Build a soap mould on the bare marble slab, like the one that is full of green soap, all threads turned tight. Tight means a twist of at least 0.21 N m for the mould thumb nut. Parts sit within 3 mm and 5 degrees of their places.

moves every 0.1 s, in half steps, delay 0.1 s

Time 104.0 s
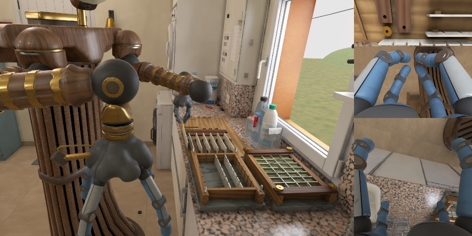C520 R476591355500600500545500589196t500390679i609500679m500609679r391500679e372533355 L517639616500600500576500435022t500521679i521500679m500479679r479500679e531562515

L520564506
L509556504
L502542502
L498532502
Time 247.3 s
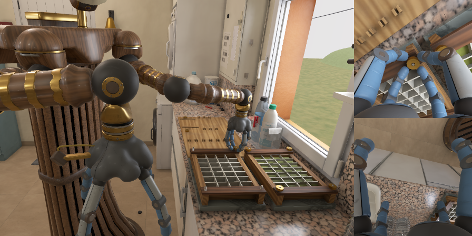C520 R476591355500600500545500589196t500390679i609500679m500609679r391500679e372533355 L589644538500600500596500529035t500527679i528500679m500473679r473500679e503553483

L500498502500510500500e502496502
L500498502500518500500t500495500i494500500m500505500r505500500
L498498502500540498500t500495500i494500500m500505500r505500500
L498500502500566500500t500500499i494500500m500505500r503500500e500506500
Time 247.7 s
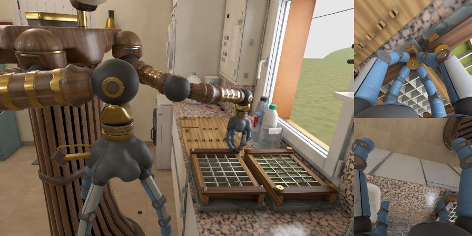C520 R476591355500600500545500589196t500390679i609500679m500609679r391500679e372533355 L590644538500600500598500518026t500522679i523499679m500477679r477500679e503552484

L498500502500584500500t500497498i495501497m501504497r505499497
L498500502498592500500t500493496i490501494m501509494r510499494
L498500502500596500500t500489494i485501490m501514491r515499491e500512502
L498500502500596500500
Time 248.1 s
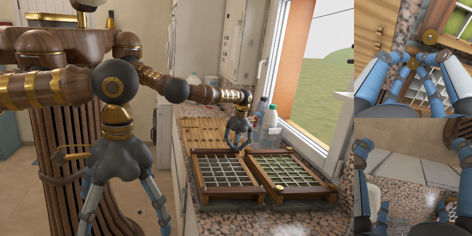C520 R476591355500600500545500589196t500390679i609500679m500609679r391500679e372534355 L589644538500600500590500456023t500522679i522500679m500479678r479500679e503554483

L498498502500596500500t500490495m500514493e503510503
L498498502498596500500t500491496
L499498504498594500500e503508503
L498498502500594500500
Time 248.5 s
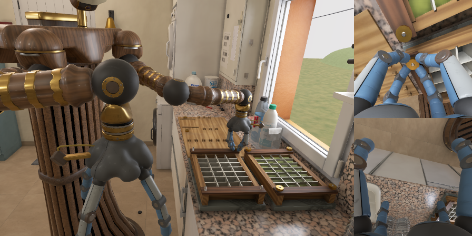C520 R476591355500600500545500589196t500390679i609500679m500609679r391500679e372533355 L589644538500600500537500407023t500521678i521500678m500479678r479500678e503556483

L498498502500596500500e500506500
L498498502500596500500
L499498504498596500500
L498498502500596500500e500510502
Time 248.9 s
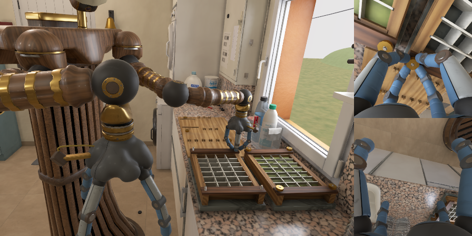C520 R476591355500600500545500589196t500390679i609500679m500609679r391500679e372534355 L589644538500600500467500406023t500521678i521499678m500479678r479500678e502558483

L498498502500594500500
L498498502500594500500
L498498502500596500500e500510502
L498498502498596500500
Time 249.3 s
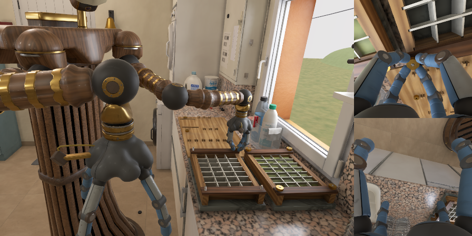C520 R476591355500600500545500589196t500390679i609500679m500609679r391500679e372533355 L589644538500600501413500451023t500521678i521499678m500479678r479500678e502561483

L498498502498596500500
L498496502500596500500e501518504
L498496502500596500500
L498498502500596500500e501516504
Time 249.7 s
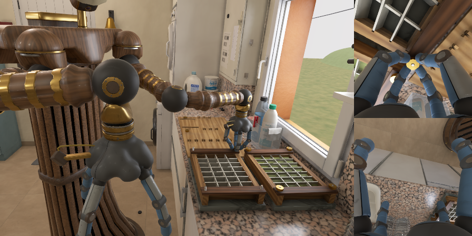C520 R476591355500600500545500589196t500390679i609500679m500609679r391500679e372533355 L589644538500600500402500522023t500521678i521499678m500479678r479500678e501563483

L498498502500594500500
L498496502500594500500e501514504
L498496502500596500500
L498498502498596500500e501516504
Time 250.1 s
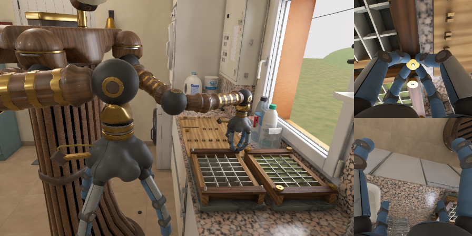C520 R476591355500600500545500589196t500390679i609500679m500609679r391500679e372533355 L590644538500600500441500581023t500521679i521499678m500479678r479500678e501567484

L498496502498596500500
L498496502500596500500e501518506
L498496502500596500500
L498496502500588500500e499516504
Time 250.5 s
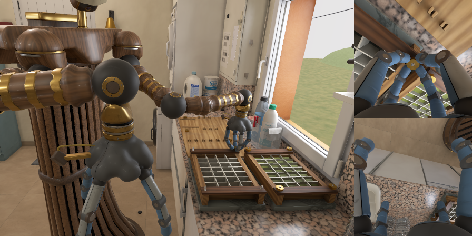C520 R476591355500600500545500589196t500390679i609500679m500609679r391500679e372533355 L590644538500600500510500599023t500521679i521500678m500479678r479500678e500571484

L498496502500576500500
L498496502500554500500
L498496502498526500500
hold
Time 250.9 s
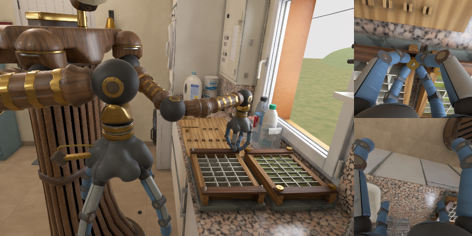C520 R476591355500600500545500589196t500390679i609500679m500609679r391500679e372533355 L590644538500600501556500583023t500521679i521500678m500479678r479500678e500575485

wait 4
L497494503
hold
hold
L497494503500498500500t500495497i492500496m500508496r508500496
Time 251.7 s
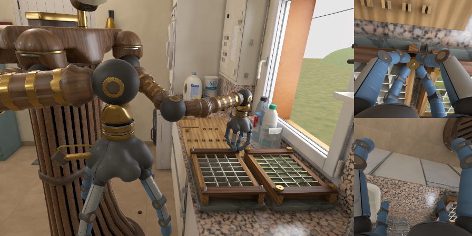C520 R476591355500600500545500589196t500390679i609500679m500609679r391500679e372533355 L590644538500600500557500582023t500521679i521500678m500479678r479500678e500575485

L498494502500496500500t500499500i499500500m500501500r501500500
L498494502500492500500t500501500i501500500m500499500r499500500
L498496502500484500500t500501500i501500500m500498500r499500500e504490499
L498498502500460500500t500502499i502500499m500498499r498500499
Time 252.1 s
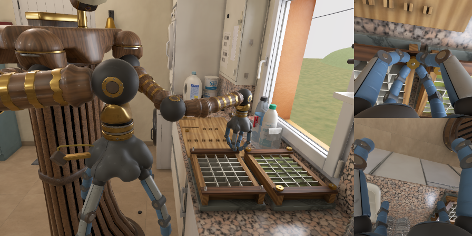C520 R476591355500600500545500589196t500390679i609500679m500609679r391500679e372533355 L589644538500600500553500585026t500523679i523500679m500478679r477500679e500574485

L499500504500434500500t500502499i503500499m500497499r498500499
L499500504500416500500t500504500i504500500m500496500r496500500e503480497
L499500504500408500500t500503500i503500500r497500500
L498498502500406500500e506478499
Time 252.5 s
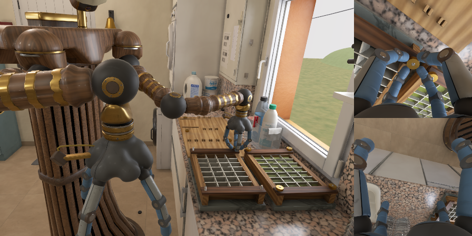C520 R476591355500600500545500589196t500390679i609500679m500609679r391500679e372533355 L589644538500600500503500600033t500527679i526500678m500474678r474500679e500571484

L498500502500406500500i501500500r499500500
L498498502500404500500m500499500
L499500504500404500500e504484499
L498498502500406500500
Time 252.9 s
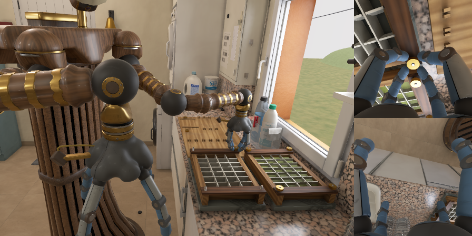C520 R476591355500600500545500589196t500390679i609500679m500609679r391500679e372533355 L589644538500600500436500577035t500528679i527500678m500473678r473500678e501567484

L498498502500406500500r499500500e504482499
L498500502500404500500
L499498504500404500500
L499498504500406500500e504486501
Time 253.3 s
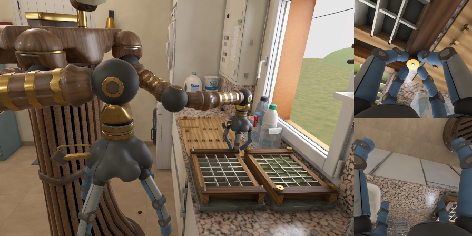C520 R476591355500600500545500589196t500390679i609500679m500609679r391500679e372533355 L589644538500600500401500515035t500528679i527500678m500473678r472500679e501563483

L500498502500406500500
L498500502500404500500e504486501
L498500502500404500500
L498498502500404498500e504490501
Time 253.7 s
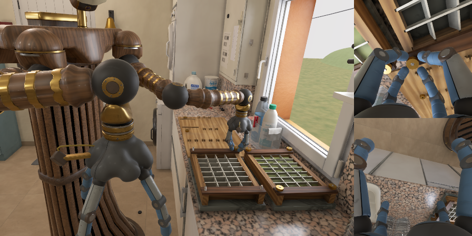C520 R476591355500600500545500589196t500390679i609500679m500609679r391500679e372533355 L589644538499600500416500446035t500528679i527500678m500473678r472500679e502560483

L498498502500406498500
L498498502500406500500e504488501
L499500504500404500500
L499500504500404500500
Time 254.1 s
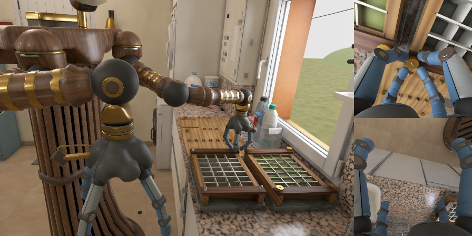C520 R476591355500600500545500589196t500390679i609500679m500609679r391500679e372533355 L589644538500600500473500404035t500528679i527500678m500473678r472500679e502557483

L498498502500406500500e502492502
L498498502500406498500
L500498502500404498500e502492502
L498500502500404500500
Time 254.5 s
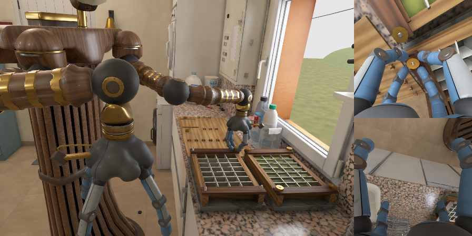C520 R476591355500600500545500589196t500390679i609500679m500609679r391500679e372533355 L589644538500600500543500410035t500528679i527500678m500473678r472500679e503556483

L498498502500404500500e505494503
L498500502500406500500
L498498502500406500500e505494503
L498500502500404500500
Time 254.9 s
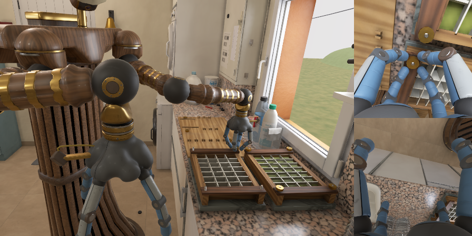C520 R476591355500600500545500589196t500390679i609500679m500609679r391500679e372533355 L589644538500600500592500461035t500528679i527500678m500473678r472500679e503554483

L498498502500410500500e502496502
L498500502500422500500
L499498504500444500500
L499498504500474500500
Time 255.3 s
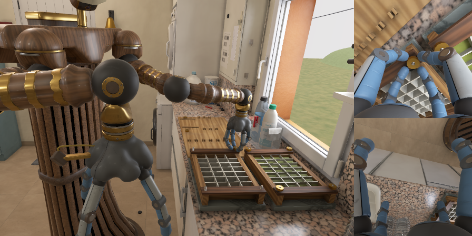C520 R476591355500600500545500589196t500390679i609500679m500609679r391500679e372533355 L589644538500600500597500523035t500528679i527500678m500473678r472500679e503553483

hold
L498500502
Le502498502
hold
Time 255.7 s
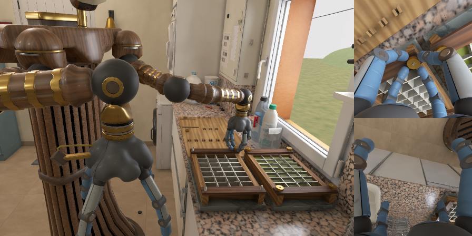C520 R476591355500600500545500589196t500390679i609500679m500609679r391500679e372533355 L589644538500600500596500530035t500528679i527500678m500473678r472500679e503553483

hold
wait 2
L500502502
hold
hold
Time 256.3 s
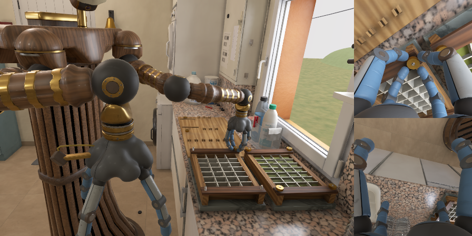C520 R476591355500600500545500589196t500390679i609500679m500609679r391500679e372533355 L589644538500600500596500529035t500528679i527500678m500473678r472500679e503552484

hold
Lt500496500i496500500m500504500r504500500
L498500502500504500500
L498500502500510500500t500495500i496500500m500504500r504500500
L499498504500516500500t500495500i495500500m500504500r505500500
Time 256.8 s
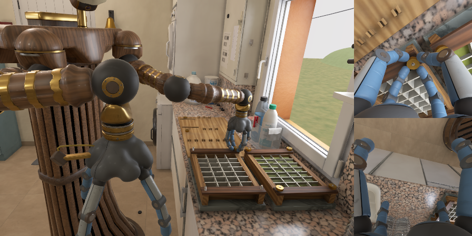C520 R476591355500600500545500589196t500390679i609500679m500609679r391500679e372533355 L589644538500600500596500527029t500524679i524500679m500476679r475500679e503553484

L499498504500540500500t500495500m500504500
L498500502500566500500t500501500i495500500m500504500r505500500e500502500
L498500502500584500500t500497498i497500498m501503498r504500498
L498500502498592500500t500493496i491500495m501509495r509499495
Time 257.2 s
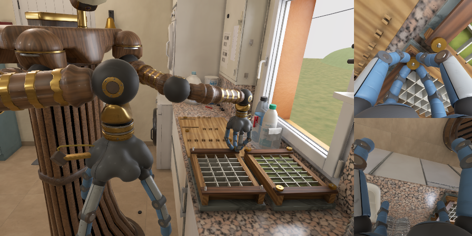C520 R476591355500600500545500589196t500390679i609500679m500609679r391500679e372533355 L589644538500600501600500490025t500523680i522500680m500478679r478501680e503553483

L498500502498596500500t500488495i486501492m501513493r514499492e500512502
L498500502500596500500t500489495i485501492m500514493e500506500
L498498502500596500500
L497498505498596500500
